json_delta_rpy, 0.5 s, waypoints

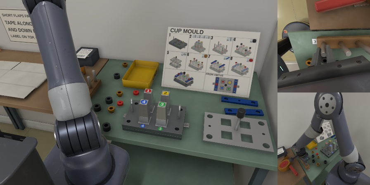R 387 217 77, 0 -1 -100, 97 26 0, 16. Base. Camera -297 -297 681, 76 24 -61, 27 -96 -5

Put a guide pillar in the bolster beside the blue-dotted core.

{"arm": {"position": {"x": 0.0, "y": 0.0, "z": 20.0}, "rotation": {"roll": 0.0, "pitch": 0.2, "yaw": -0.2}, "grip": 0.00}, "base": {"forward": -0.3, "left": 0.0, "turn_left": 0.0}}
